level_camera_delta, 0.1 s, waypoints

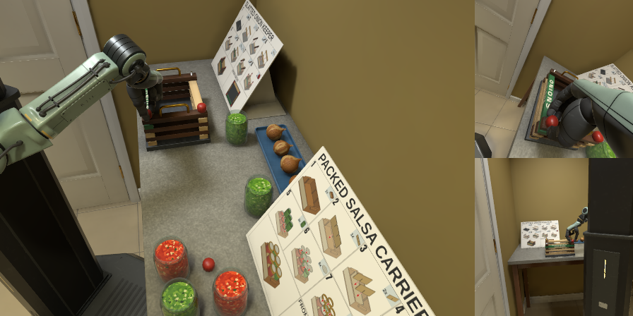R -251 574 809, -1 100 -1, 5 1 100, 18, tips 14 36 148, 31 71 149, 8 74 150, -13 50 68. Base. Camera 711, 1 68 73, 100 -2 0

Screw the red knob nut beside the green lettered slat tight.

R502500500501517499486t511529490i497488496m499486494r500501499 B501500500
